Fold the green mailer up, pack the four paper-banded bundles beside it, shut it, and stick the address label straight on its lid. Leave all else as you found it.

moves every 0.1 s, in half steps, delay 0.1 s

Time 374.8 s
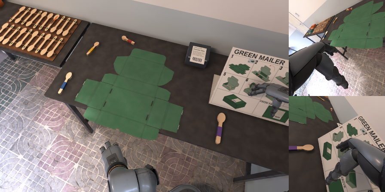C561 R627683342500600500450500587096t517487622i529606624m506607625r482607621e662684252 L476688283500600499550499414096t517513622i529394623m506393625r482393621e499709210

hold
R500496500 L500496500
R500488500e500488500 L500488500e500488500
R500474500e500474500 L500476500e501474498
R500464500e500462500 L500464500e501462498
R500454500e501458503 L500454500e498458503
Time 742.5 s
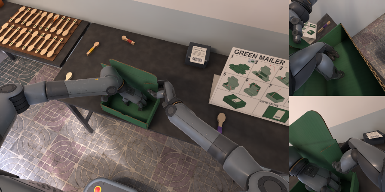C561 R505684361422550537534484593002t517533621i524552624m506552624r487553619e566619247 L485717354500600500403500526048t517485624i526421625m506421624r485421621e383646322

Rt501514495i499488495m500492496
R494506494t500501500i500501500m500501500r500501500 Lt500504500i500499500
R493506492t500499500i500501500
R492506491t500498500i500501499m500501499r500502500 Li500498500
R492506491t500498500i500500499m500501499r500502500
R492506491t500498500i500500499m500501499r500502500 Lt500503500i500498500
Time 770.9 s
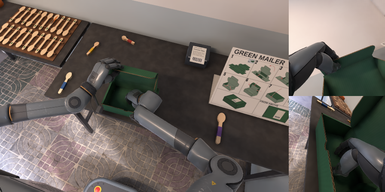C561 R485715353500600500439500579043t518516623i526574624m506576624r485579621e553644261 L472661369563548561483585450000t517459623i524446625m506446625r487447622e351655302

Rt500505499i500501500m500501500
Rt499500500i500502500
Rt500499500i500502500m500502500 Lt505472486i499515493m500509495r500505498
Rt499498501i500503501m500501501 Lt501490496i500505498m500503498r500502499
Rt499496501i500504501m500501501 Lt500501500i500499500m500499500r500499500
Rt499495501r500499500 Lt500501500i500499500m500499500r500499500
R500514496t499494500i500504500 L501508503t500502500i500499500m500499500r500498500
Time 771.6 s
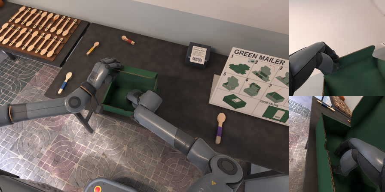C561 R485715354500600500439500579038t518521623i526574624m506577624r485579621e553644261 L472661369563548561483585450000t517460623i524445625m506445625r487446622e351655302

Rt499494500i500504500m500502500 Lt500502500i500498500m500498500r500498500
Rt499493500i500504500 Lt500506500i500495500m500493500r499493499
Rt499493501 Lt500511500i501489499m500488499r499488499
Ri500504501 Lt500516501i501486500m500486499r499485499
Rt499493501 Lt499518501i502484500m500485500r499484500
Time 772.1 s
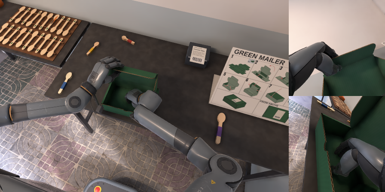C561 R485715354499600500439499579043t517518623i526577624m506578624r485578621e553644261 L472662370563549561483585450013t517467623i525438625m506438625r486438621e351656302

Rt499493501 Lm500489500r499488500
Rt499493500i500502500
Rm500499500 Lt500502500r500498500
R505514491
Rt499494501
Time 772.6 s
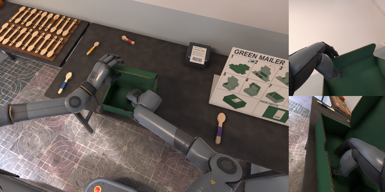C561 R485715354499600500439499579046t517516623i526578625m506579624r485578621e553644261 L472661370563549561483585450046t516484624i526423625m506422625r485422621e351656302

R504514493
hold
Rt499498500
Rt500505500i500497500m500499500 L501500494
Rt500510499i500494500m500498500 L497492473503498499500
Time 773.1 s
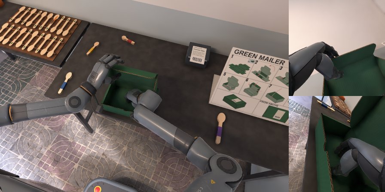C561 R485715354500600500439500579048t517514624i527580625m506578624r485578621e553644262 L472661370563549561483585450046t516484624i526422625m506422625r485422621e351656302

R503512490t501512498i499493499m500497499 L490484450504496498500
R504498481500496500500 L484480440504494498500e498502496
R501484475500494500500t500504499m500499500 L479482444503494499500
R499482481t499492501i500503501m500503501 L458498464499496502500
R499492490 L435514485494498503500
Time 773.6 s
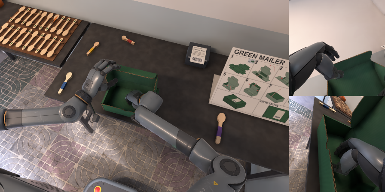C561 R485713352500600500437500578033t518525622i526573624m506575624r485578621e555643260 L469657359561546564486586451046t516484624i526422625m506422625r485422621e347655299

R496500495t500493501 L434520499492500502500e463462481
L463514500
hold
hold
hold
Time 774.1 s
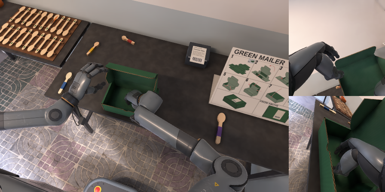C561 R485712351500600500437500577045t517516624i526577625m506578625r485578621e555642259 L457660357560550562485584447046t517484624i526422625m506422625r485422621e337648292

hold
hold
R499500495 L473508498497500501500
L454514499495500501500
L464512498496500502500
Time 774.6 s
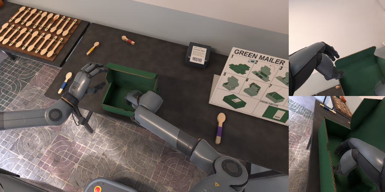C561 R485712351500600500437500577045t517516624i526577625m506578625r485578621e555642259 L455660358560551562485583446046t517484624i526422625m506422625r485422621e335646291

hold
hold
hold
hold
hold
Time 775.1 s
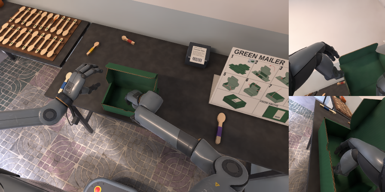C561 R485712351500600500437500577045t517516624i526577625m506578625r485578621e555642259 L451662358559553561484582445046t517484624i526422625m506422625r485422621e332642289

L496500495
R499502495 L494500494
R499502495
hold
hold
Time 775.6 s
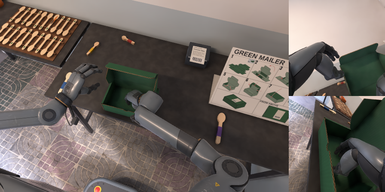C561 R485712351500600500437500577045t517516624i526577625m506578625r485578621e555642259 L451661357559553561484582445046t517484624i526422625m506422625r485422621e332642288

R499500495 L498498496
R500488496e486488520 L498488496e515500518
R500472496e486472520 L499472497e515484518
R500458496e486460520 L499458497e514474515
R500452493e486456520 L498450496e514470515
R500454493e486456520 L498452496e514472515
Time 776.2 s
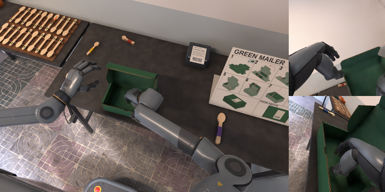C561 R485704351500600500437500577045t517516624i526577625m506578625r485578621e556634259 L451654358559553561484582445046t517484624i526422625m506422625r485422621e332633289

R500460496e484460521 L498460496e514476515
R500472496e481466521 L498472496e517480514
R499488495e481480521 L498488496e517494514
Re484496521
hold
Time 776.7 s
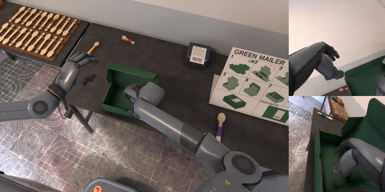C561 R485696351500600500437500577045t517516624i526577625m506578625r485578621e555626259 L451645357559553561484582445046t517484624i526422625m506422625r485422621e332626288

L498500499
hold
hold
Le517540503
Le520568486
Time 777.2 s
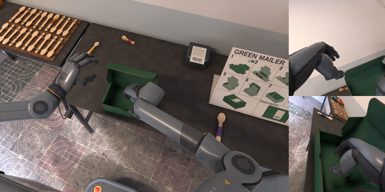C561 R485696351500600500437500577045t517516624i526577625m506578625r485578621e555627259 L451646357559553561484582445046t517484624i526422625m506422625r485422621e332626289

Le524586475
L495500497e531590470
Le539588469
L497502498e545584470
Le550578473
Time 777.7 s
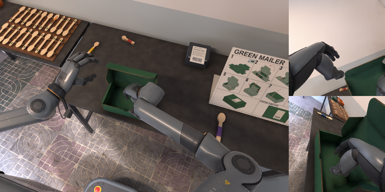C561 R485696351500600500437500577045t517516624i526577625m506578625r485578621e555627259 L451645357559553561484582444046t517484624i526422625m506422625r485422621e335644277

R500502496 L497502498e555572476
Le547552490
hold
hold
L498504496500498500500
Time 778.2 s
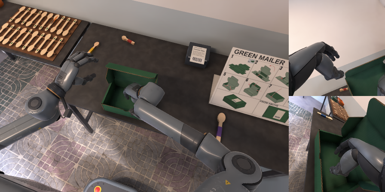C561 R485696351500600500437500577045t517516624i526577625m506578625r485578621e555627259 L451645357560553561484582445046t517484624i526422625m506422625r485422621e342658266

hold
hold
R499502495e481524512
Re474554501
Re466572494
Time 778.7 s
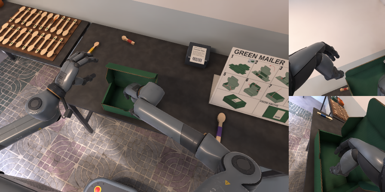C561 R485696351499600500437499577045t517516624i526577625m506578625r485578621e555628259 L450645358559553561485582444046t517484624i526422625m506422625r485422621e342658266

R499502495501498498500e461572496
Re455570497
Re448568498
R498502496e440566500
Re435562502
